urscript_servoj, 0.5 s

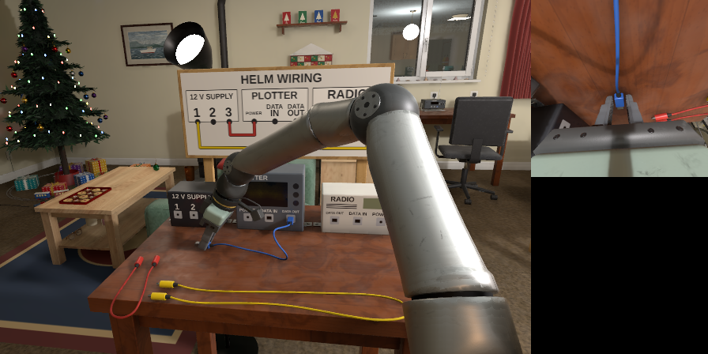R joints 82 42 44 89 -14 39 -37, 479 -466 16, 45 -4 -89, 9 100 0, 23. Torso joints 341. Base. Camera 202 273 425, 15 -94 -30, -99 -15 -3
servoj([1.4369, 0.7342, 0.7645, 1.5486, -0.2367, 0.6793, -0.6526])
rq_move(203)
set_torso([0.341])
set_base([0.000, 0.000, 0.0000])

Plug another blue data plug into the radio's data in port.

servoj([1.4402, 0.7212, 0.7714, 1.5384, -0.2287, 0.7009, -0.6533])
